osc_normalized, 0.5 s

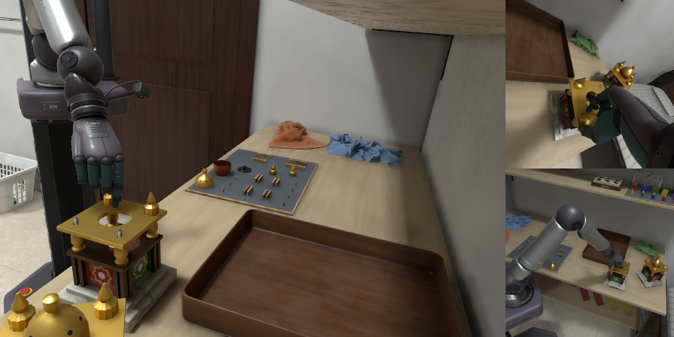R 641 7 169, 0 0 -100, 100 0 0, 16, tips 15 25 124, 16 68 126, 6 45 70, -10 40 63, -22 40 56. Camera 1263 -112 472, -77 52 -37, 53 84 8

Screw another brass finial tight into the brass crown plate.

[0.000, 0.002, 0.000, 0.000, 0.000, 0.001, 1.00, -0.015, 0.104, -0.005, 0.031, -0.100, -0.015, 0.000, 0.000, 0.000, 0.000, 0.000, 0.000, 0.000, 0.000, 0.000]
